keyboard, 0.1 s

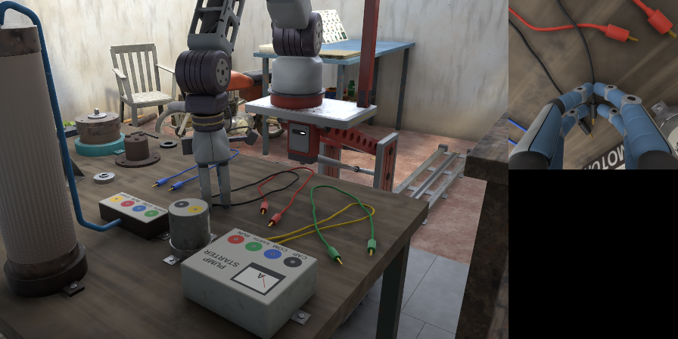R -80 379 775, 4 100 0, 18 -1 -98, 0, tips 18 -6 148, 18 7 148, -18 13 146, -18 -14 146. Camera 395, 0 38 93, 100 1 0

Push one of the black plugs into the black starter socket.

> thumb 0 14 -7 index 0 -19 -11 middle 0 -19 -9 ring 0 19 -9
